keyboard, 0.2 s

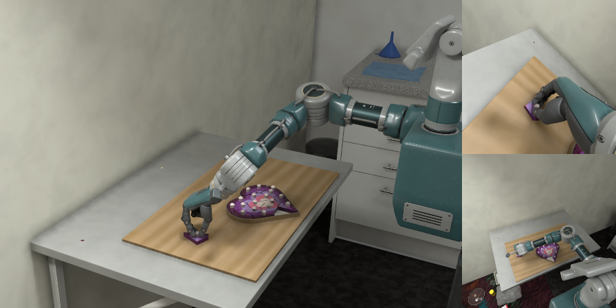R -72 813 1322, 0 100 0, -93 0 38, 5, tips 14 37 124, 24 55 126, 7 59 125, -10 40 63, -21 39 57. Base. Camera 849, 1 41 91, 100 -2 0

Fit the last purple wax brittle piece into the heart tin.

> d1 r1 x5 index 1 1 0 ring 0 0 -3 little 0 1 -2
